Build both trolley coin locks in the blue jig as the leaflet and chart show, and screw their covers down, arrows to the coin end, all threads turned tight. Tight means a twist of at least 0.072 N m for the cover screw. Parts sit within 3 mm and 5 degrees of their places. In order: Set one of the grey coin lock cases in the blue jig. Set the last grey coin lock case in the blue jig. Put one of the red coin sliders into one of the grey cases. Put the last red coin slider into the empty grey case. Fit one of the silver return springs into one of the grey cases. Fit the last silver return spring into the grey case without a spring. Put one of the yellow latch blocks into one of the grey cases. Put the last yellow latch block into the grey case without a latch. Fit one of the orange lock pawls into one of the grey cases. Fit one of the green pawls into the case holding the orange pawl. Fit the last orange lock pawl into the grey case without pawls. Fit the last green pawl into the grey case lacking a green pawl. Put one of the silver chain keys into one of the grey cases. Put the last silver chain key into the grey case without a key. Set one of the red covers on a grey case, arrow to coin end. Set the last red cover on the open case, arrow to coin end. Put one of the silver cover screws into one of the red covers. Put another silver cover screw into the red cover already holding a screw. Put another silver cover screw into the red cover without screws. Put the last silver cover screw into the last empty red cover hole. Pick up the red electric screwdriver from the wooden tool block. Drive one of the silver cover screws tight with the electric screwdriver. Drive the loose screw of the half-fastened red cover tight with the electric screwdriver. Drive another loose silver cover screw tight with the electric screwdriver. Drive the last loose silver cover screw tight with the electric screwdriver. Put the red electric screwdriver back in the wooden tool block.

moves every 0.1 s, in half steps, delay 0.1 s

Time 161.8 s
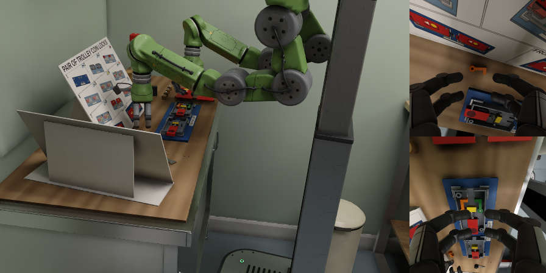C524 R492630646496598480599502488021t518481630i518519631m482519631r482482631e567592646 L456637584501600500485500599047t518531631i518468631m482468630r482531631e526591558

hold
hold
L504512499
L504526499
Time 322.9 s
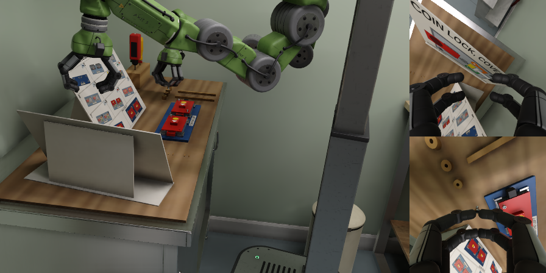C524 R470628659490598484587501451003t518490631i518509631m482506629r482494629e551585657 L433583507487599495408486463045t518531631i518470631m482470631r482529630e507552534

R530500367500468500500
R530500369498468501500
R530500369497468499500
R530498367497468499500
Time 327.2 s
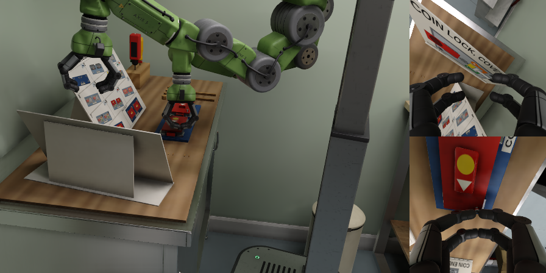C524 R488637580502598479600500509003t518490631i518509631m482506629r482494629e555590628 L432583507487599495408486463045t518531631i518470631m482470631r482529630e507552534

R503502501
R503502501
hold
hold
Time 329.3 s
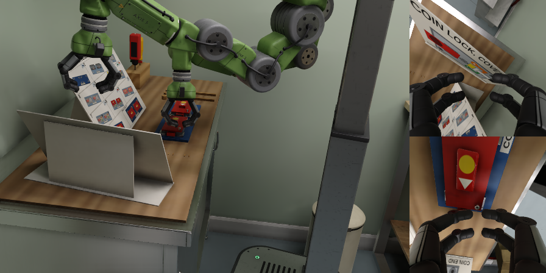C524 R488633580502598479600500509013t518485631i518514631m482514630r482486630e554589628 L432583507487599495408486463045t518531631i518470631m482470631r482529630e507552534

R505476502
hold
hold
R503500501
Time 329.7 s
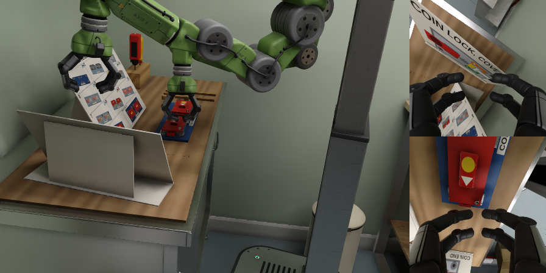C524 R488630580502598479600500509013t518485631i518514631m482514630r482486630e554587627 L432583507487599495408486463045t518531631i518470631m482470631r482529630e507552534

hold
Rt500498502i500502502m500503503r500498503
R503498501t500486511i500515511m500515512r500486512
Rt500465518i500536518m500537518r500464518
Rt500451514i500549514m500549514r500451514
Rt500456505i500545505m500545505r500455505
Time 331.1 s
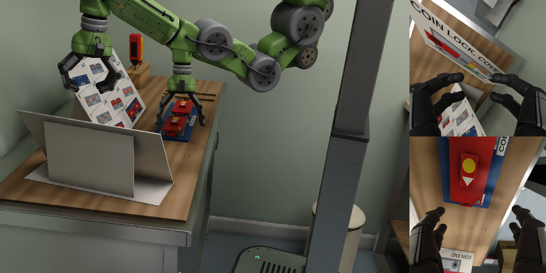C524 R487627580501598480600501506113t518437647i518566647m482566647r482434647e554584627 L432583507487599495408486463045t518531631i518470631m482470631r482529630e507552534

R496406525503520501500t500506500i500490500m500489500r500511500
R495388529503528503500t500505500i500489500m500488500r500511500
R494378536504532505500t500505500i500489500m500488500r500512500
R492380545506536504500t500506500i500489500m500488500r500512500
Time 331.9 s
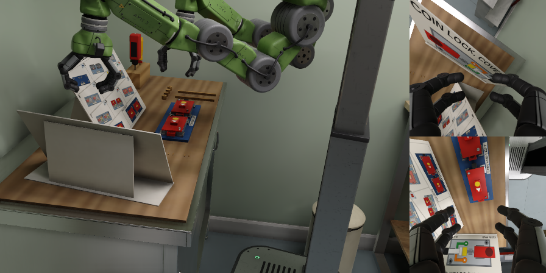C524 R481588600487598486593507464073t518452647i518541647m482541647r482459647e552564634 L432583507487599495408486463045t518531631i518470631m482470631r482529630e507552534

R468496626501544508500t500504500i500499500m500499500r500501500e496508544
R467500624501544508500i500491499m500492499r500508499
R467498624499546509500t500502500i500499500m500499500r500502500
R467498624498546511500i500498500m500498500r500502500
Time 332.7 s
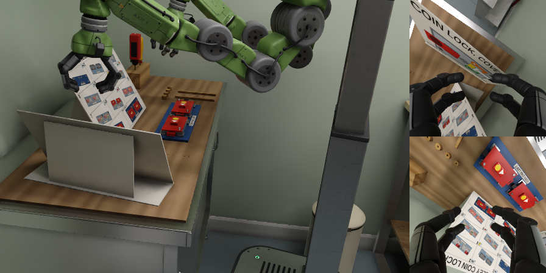C524 R466587648470595495555513417054t518463646i518533646m482533646r482466646e549570650 L432583507487599495408486463045t518531631i518470631m482470631r482529630e507553534

R467498624492542513500i500502500
R467498624492540513500
R467500624492538513500
R467500624492538513500
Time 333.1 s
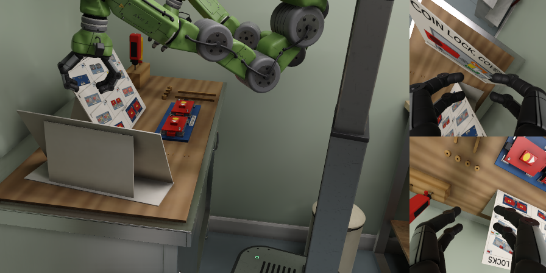C524 R458587676461592500523510403059t518462647i518538647m482538646r482462646e543574664 L432583507487599495408486463045t518531631i518470631m482470631r482529630e507553534

R467498624492536513500
R467498624490532514500
R469498617492528513500
R472500603493522511500
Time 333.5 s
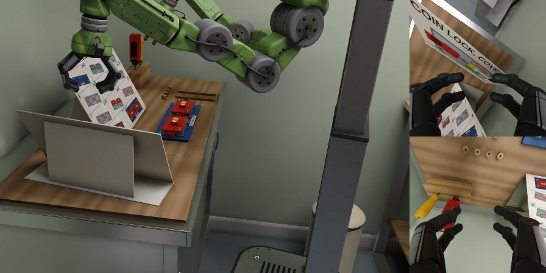C524 R451587699455589504501505400059t518462647i518538647m482538646r482462646e539574673 L432583507487599495408486463045t518531631i518470631m482470631r482529630e507553534

R480498581494516508500
R486498558496512508500
R493498534
hold
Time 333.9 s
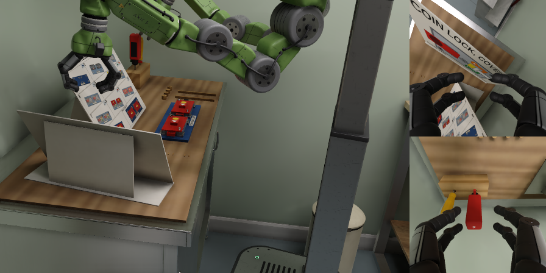C524 R445587716451587506488500401059t518462647i518538647m482538646r482462646e536570682 L432583507487599495408486463045t518531631i518470631m482470631r482529630e507553534

R501498502
hold
hold
hold
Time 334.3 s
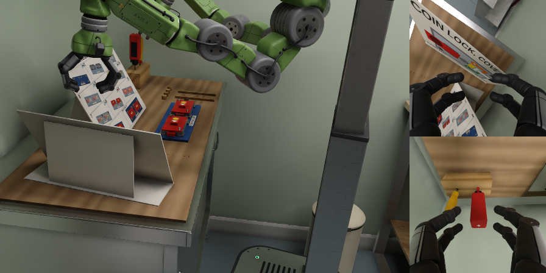C524 R445587718450586507487500401059t518462647i518538647m482538646r482462646e536570683 L432583507487599495408486463045t518531631i518470631m482470631r482529630e507553534

R496510501
R488524502
R480540503499498498500
R473550503
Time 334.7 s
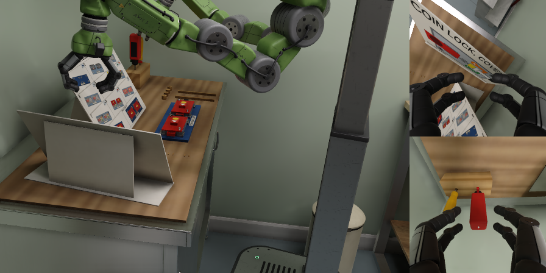C524 R443589718450586507487500401059t518462647i518538647m482538646r482462646e535571683 L432583507487599495408486463045t518531631i518470631m482470631r482529630e507553534

R470556504498498501500
R470558504
R476548504501498502500
R482536502
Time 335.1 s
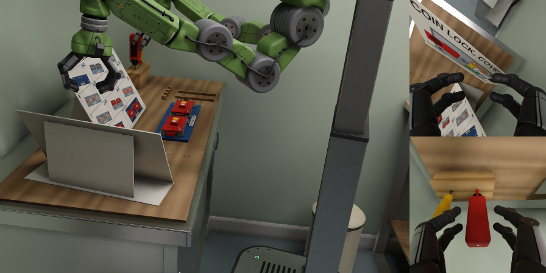C524 R436602719451587505489499401059t518462647i518538647m482538646r482462646e532572683 L432583507487599495408486463045t518531631i518470631m482470631r482529630e507553534

R488526502
R490520501
hold
hold
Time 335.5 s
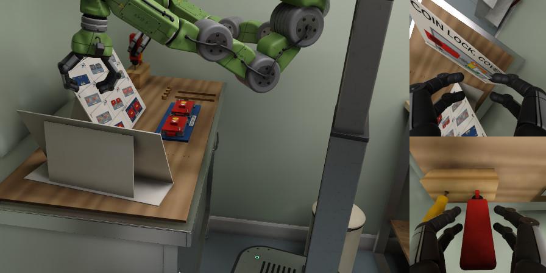C524 R433607719451587505489500401059t518462647i518538647m482538646r482462646e531572683 L432583507487599495408486463045t518531631i518470631m482470631r482529630e507553534

hold
hold
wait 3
R505498502
hold
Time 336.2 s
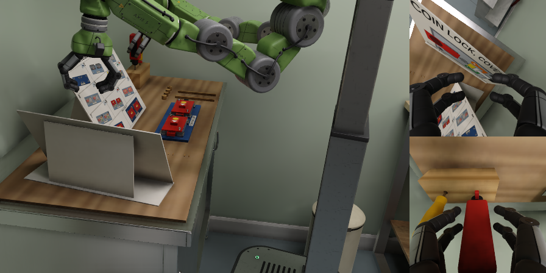C524 R432607719450587505489500401059t518462647i518538647m482538646r482462646e531573683 L432583507487599495408486463045t518531631i518470631m482470631r482529630e507553534

hold
hold
Rt500506500i500494500m500494500r500506500
Rt500511500i500489500m500489500r500511500
Rt500512500i500488500m500488500r500512500
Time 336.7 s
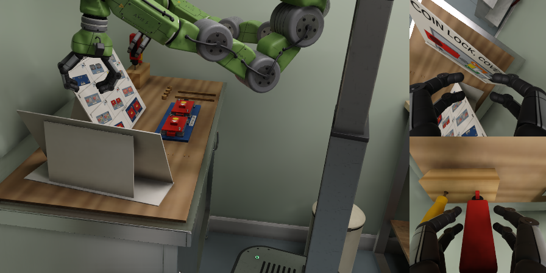C524 R433607719450587505489500401050t518467647i518534647m482534647r482466647e531573683 L432583507487599495408486463045t518531631i518470631m482470631r482529630e507553534

Rt500512500i500488500m500488500r500512500
Rt500506500i500490500m500489500r500511500
Rt500508497i500489497m500490497r500509497
Rt500521491i500469487m500470488r500529488
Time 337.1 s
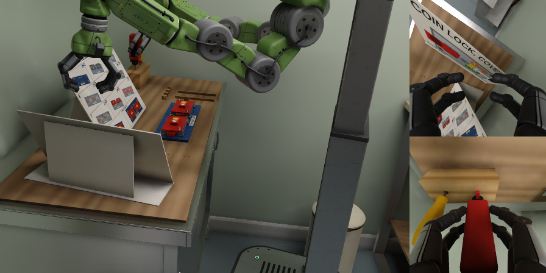C524 R433607719450587505489500401038t518474648i518527648m482527648r482473648e531572683 L432583507487599495408486463045t518531631i518470631m482470631r482529630e507553534

Rt500534482i500454473m500455474r500545474
R503490501t500537481i500451470m500452471r500548471
R504472499
R504442499t500535482r500547473
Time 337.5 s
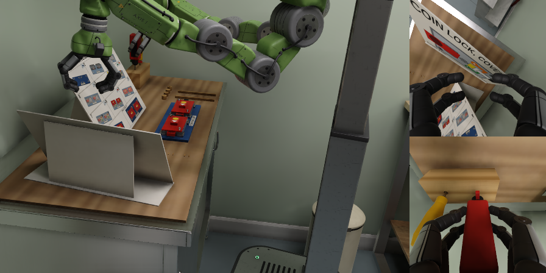C524 R432607719451587505489500401035t518475646i518526646m482526646r482475646e531572683 L432583507487599495408486463045t518531631i518470631m482470631r482529630e507553534

R504416499
R513408489500498500500
R527416469499492498500
R546442444499484498500
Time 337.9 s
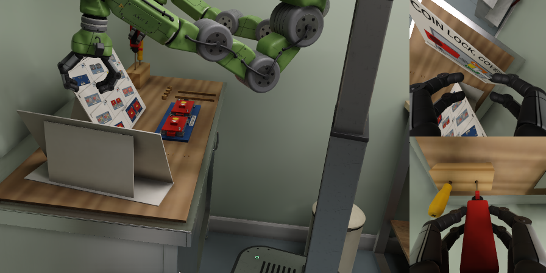C524 R435590717451587504491500400035t518475646i518526646m482526646r482475646e530565683 L432583507487599495408486463045t518531631i518470631m482470631r482529630e507553534

R558466424501478496500
R567490413501474496500
R570496410501470496500
R570500410499468496500
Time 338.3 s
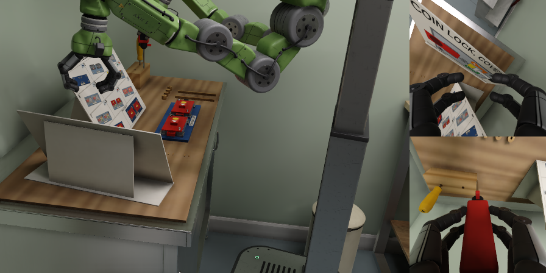C524 R445586702452588498506501400035t518475646i518526646m482526646r482475646e535570678 L432583507487599495408486463045t518531631i518470631m482470631r482529630e507553534

R571498412499466496500
R571500414499466496500
R571500414499466498500
R574500415497466499500
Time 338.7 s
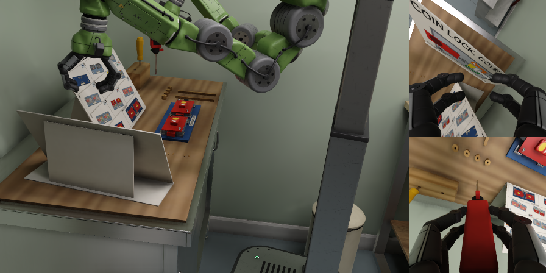C524 R461586682455588486531501405035t518475646i518526646m482526646r482475646e546578669 L432583507487599495408486463045t518531631i518470631m482470631r482529630e507553534

R574500415497466499500
R575504417498468501500e558510465
R575510417498470501500
R571524424498474501500
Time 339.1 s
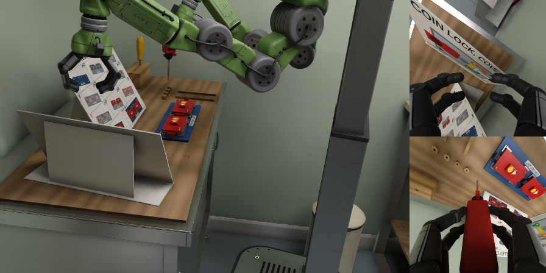C524 R475586665458588476551501414035t518475646i518526646m482526646r482475646e558581662 L432583507487599495408486463045t518531631i518470631m482470631r482529630e507552534

R557542440498478501500
R537550461498482501500
R521548482
R509534495497494499500
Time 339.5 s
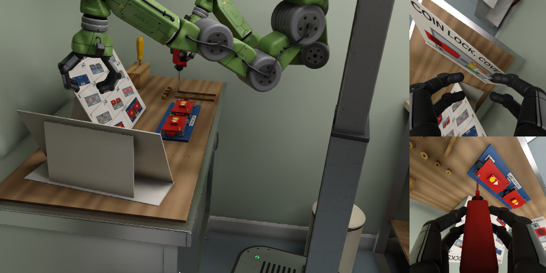C524 R483596655460587471560501420035t518475646i518526646m482526646r482475646e567589658 L433583507487599495408486463045t518531631i518470631m482470631r482529630e507552534

hold
R504502501
hold
hold
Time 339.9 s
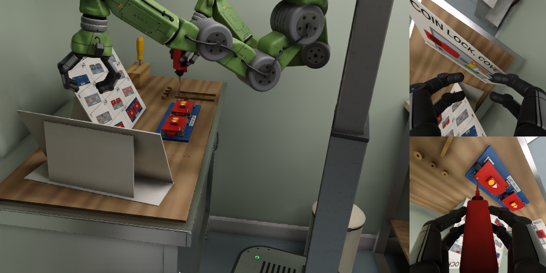C524 R484598655461587470561500421035t518475646i518526646m482526646r482475646e567590658 L432583507487599495408486463045t518531631i518470631m482470631r482529630e507552534

R505498502
R504502505
R504504505
R503506503
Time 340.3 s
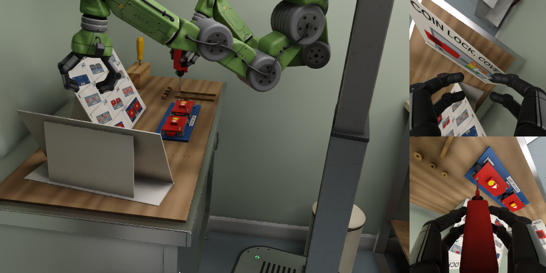C524 R484599656461587470561500421035t518475646i518526646m482526646r482475646e567591658 L432583507487599495408486463045t518531631i518470631m482470631r482529630e507552534

R504506501
R504506501
R504502501
R503502501
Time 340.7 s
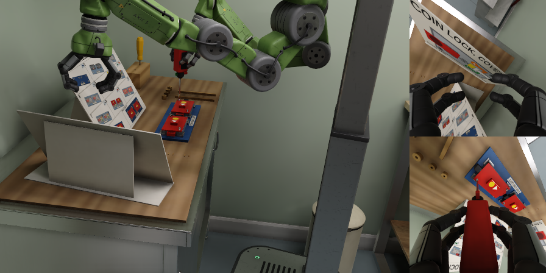C524 R484600656461587470561500421035t518475646i518526646m482526646r482475646e568592658 L432583507487599495408486463045t518531631i518470631m482470631r482529630e507552534

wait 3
R503504503
R505506502
R504508501
R503510501
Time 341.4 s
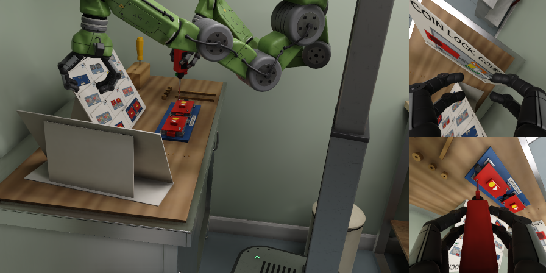C524 R484600656461587470561500421035t518475646i518526646m482526646r482475646e568592658 L432583507487599495408486463045t518531631i518470631m482470631r482529630e507552534

hold
R501510502499500498500
hold
hold
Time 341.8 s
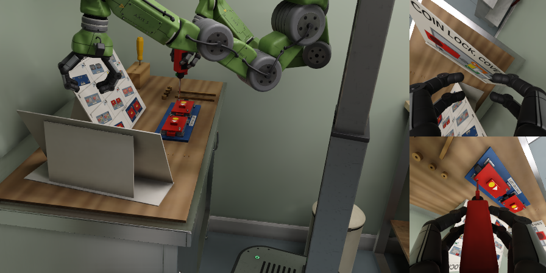C524 R484600656461587470562500421035t518475646i518526646m482526646r482475646e568592658 L433583507487599495408486463045t518531631i518470631m482470631r482529630e507552534

hold
hold
hold
hold
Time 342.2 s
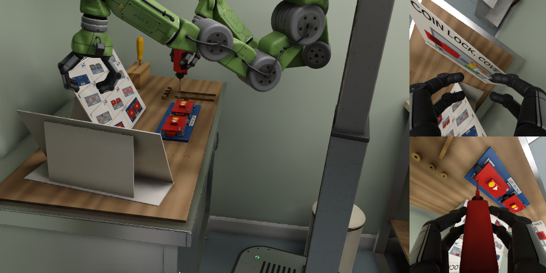C524 R484601656461587470562500421035t518475646i518526646m482526646r482475646e568592658 L433583507487599495408486463045t518531631i518470631m482470631r482529630e507552534

hold
hold
R503510501
hold
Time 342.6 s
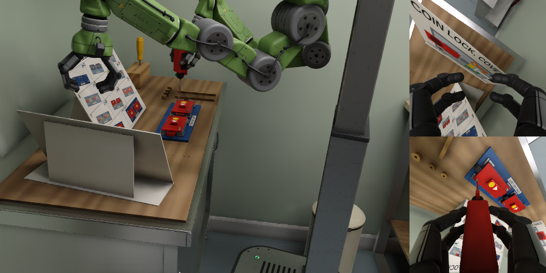C524 R484601656461587470562500421035t518475646i518526646m482526646r482475646e568592658 L433583507487599495408486463045t518531631i518470631m482470631r482529630e507552534

hold
hold
hold
hold
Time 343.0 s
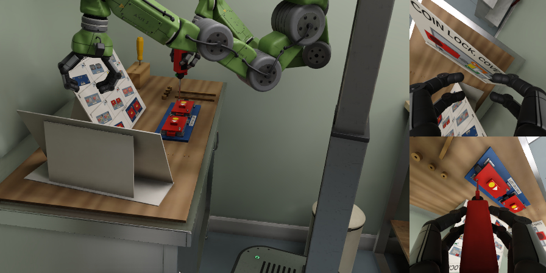C524 R484601656461587470562500421035t518475646i518526646m482526646r482475646e568592658 L433583507487599495408486463045t518531631i518470631m482470631r482529630e507552534

hold
hold
hold
R503510503
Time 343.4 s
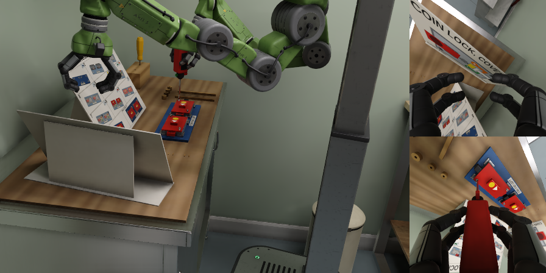C524 R484601656461587470562500421035t518475646i518526646m482526646r482475646e568592658 L433583507487599495408486463045t518531631i518470631m482470631r482529630e507552534

hold
hold
hold
hold
